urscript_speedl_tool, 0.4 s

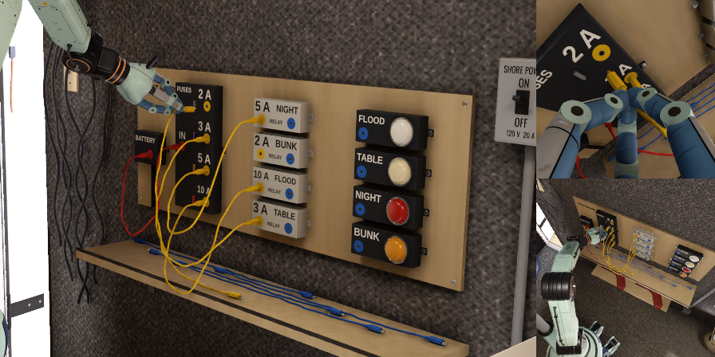R -202 192 1974, 72 48 50, -14 80 -58, 0, tips 0 -3 147, 6 5 149, -5 5 150. Base. Camera 583, 0 18 98, 100 -2 0

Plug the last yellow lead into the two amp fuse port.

speedl(in_tool([0.002, -0.015, 0.014, 0.01, 0.12, 0.07]), a=5)
rq_move(192)
set_thumb([0.000, 0.000, 0.000])
set_index([0.000, 0.000, 0.000])
set_middle([0.000, 0.000, 0.000])
set_base([0.000, 0.000, 0.000])
